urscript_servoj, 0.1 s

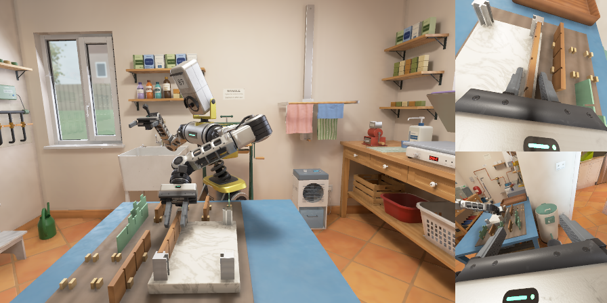R joints -4 66 42 144 -67 51 -5, 327 -182 322, 57 81 -17, 82 -57 0, 110. L joints -11 104 -11 118 -144 73 109, 406 549 83, 41 68 -61, 86 -51 0, 34. Torso joints 378. Base. Camera 611 1203 403, -50 -85 -17, -86 51 -2
servoj([-0.0648, 1.1529, 0.7396, 2.5056, -1.1660, 0.8968, -0.0869]) # right
rq_move(0) # right
servoj([-0.1870, 1.8068, -0.1866, 2.0666, -2.5117, 1.2711, 1.8998]) # left
rq_move(176) # left
set_torso([0.378])
set_base([0.000, 0.000, 0.0000])

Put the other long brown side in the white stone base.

servoj([-0.0652, 1.1509, 0.7409, 2.5055, -1.1653, 0.8984, -0.0877]) # right
servoj([-0.1220, 1.8469, -0.2200, 2.0779, -2.4613, 1.2662, 1.8841]) # left
